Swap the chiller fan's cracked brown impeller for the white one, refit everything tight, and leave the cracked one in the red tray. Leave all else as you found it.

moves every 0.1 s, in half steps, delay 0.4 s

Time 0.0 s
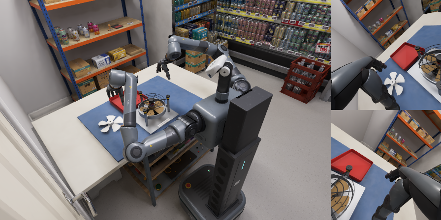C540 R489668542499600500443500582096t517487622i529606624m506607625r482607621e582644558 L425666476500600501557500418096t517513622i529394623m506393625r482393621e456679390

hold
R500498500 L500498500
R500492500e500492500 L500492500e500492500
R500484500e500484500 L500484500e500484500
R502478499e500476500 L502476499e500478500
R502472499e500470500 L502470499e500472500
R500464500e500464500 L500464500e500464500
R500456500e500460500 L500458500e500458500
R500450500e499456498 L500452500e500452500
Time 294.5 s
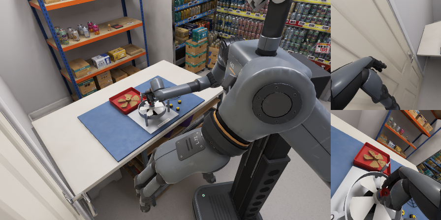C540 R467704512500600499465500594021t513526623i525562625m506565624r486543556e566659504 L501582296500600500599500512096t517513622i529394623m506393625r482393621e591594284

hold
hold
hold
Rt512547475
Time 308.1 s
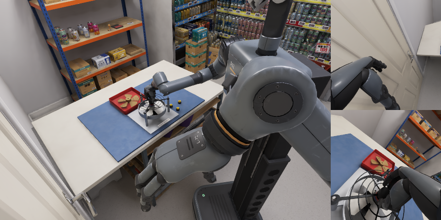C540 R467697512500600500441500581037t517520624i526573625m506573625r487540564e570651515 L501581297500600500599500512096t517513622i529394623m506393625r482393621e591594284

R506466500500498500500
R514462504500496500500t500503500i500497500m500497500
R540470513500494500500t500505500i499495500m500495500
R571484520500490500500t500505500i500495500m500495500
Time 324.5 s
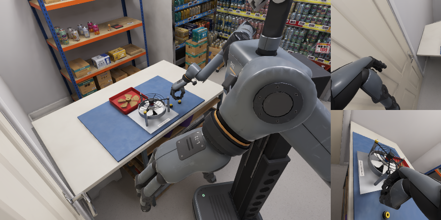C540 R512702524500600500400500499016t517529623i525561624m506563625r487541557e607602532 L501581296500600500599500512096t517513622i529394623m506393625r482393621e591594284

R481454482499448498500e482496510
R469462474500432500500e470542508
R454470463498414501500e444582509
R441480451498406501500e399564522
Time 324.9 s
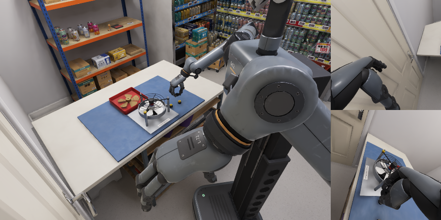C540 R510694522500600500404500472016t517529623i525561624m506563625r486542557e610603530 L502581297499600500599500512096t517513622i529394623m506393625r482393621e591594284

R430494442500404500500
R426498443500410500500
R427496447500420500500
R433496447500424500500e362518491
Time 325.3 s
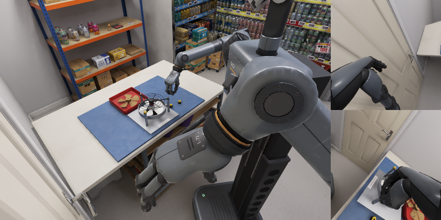C540 R502686515500600500432500426016t517529623i525561624m506563625r486542556e603611532 L502581297499600500599500512096t517513622i529394623m506393625r482393621e591594284

R434496449500428503500e370526476
R434496449500428503500
R429496443500422503500
R423496440500418503500
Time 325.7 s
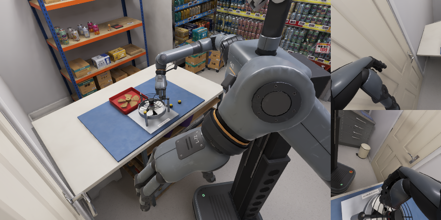C540 R486686503501600500491500400016t517529623i525561624m506563625r486542556e573616537 L501581297500600500599500512096t517513622i529394623m506393625r482393621e591594284

R430496444501424502500
R445496455501434502500e405500431
R464502471501454502500e434488452
R483510486501476502500e463488473
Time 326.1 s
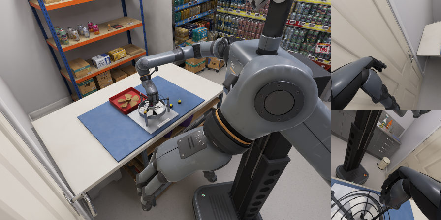C540 R474686493500600499540499408016t517529623i525561624m506563625r486542556e545624529 L502581297499600500599501512096t517513622i529394623m506393625r482393621e591594284

R496510495500490500500
R500504500498496501500
hold
hold
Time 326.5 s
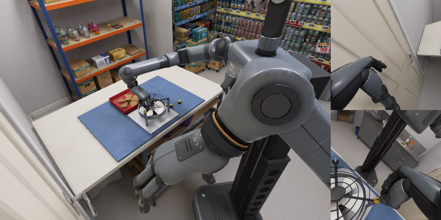C540 R461687482501600500580499440016t517529623i525561624m506563625r486542556e523626515 L501582296500600500599500512096t517513622i529394623m506393625r482393621e591594284

hold
hold
hold
R497502503
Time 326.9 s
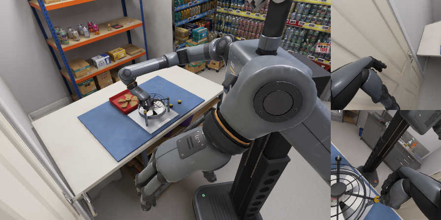C540 R460688482500600499582500442016t517529623i525561624m506563625r486542556e522625513 L501581297500600500599500512096t517513622i529394623m506393625r482393621e591594284

R495506507
R495508507
R494508505
R495508504
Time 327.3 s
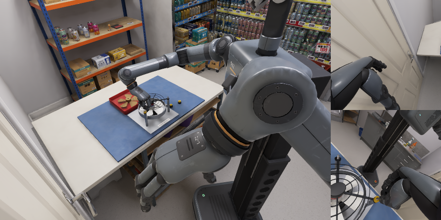C540 R460688482500600500581500442016t517529623i525561624m506563625r486542556e522625514 L501581297500600500599500512096t517513622i529394623m506393625r482393621e591594284

R497508505
R498510504
R498510501
R500510500
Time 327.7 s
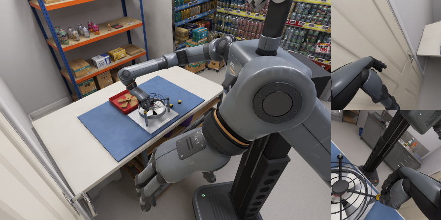C540 R459690483500600499581499442016t517529623i525561624m506563625r486542556e521625512 L501581297500600500599500512096t517513622i529394623m506393625r482393621e591594284

R500510500
R500512500
R500512500
R500510500t502513496i500495498r500501500
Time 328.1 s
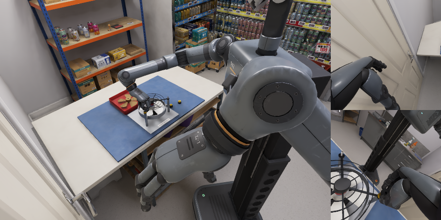C540 R459692484500600499581500442016t517529623i525561624m506563625r486542556e520626512 L501581297500600500599500512096t517513622i529394623m506393625r482393621e591594284

R500510500
R498508501
hold
R500500500
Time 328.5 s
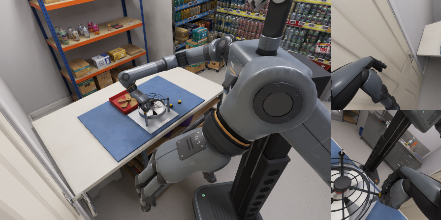C540 R459694484500600499581499442016t517529623i525561624m506563625r486542556e520627511 L501581297500600500599500512096t517513622i529394623m506393625r482393621e591594284

hold
hold
hold
hold
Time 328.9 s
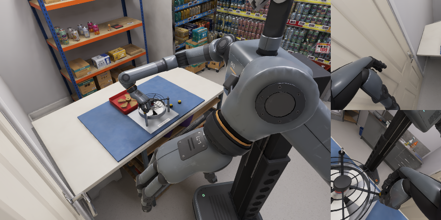C540 R459695484500600499582500442016t518529623i525561624m506563625r486543556e520627510 L502581296499600500599500512096t517513622i529394623m506393625r482393621e591594284

hold
R501502502500526500500
R501502502500554500500
R502502499500582500500
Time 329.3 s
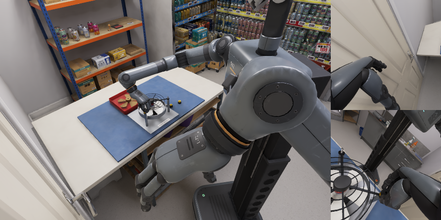C540 R459695484500600499581500442016t518529623i525561624m506563625r486543556e520627510 L501581297500600500599500512096t517513622i529394623m506393625r482393621e591594284

R502502499500602500500
R502502499500610500500
R502502499500612500500
R502502499499612498500
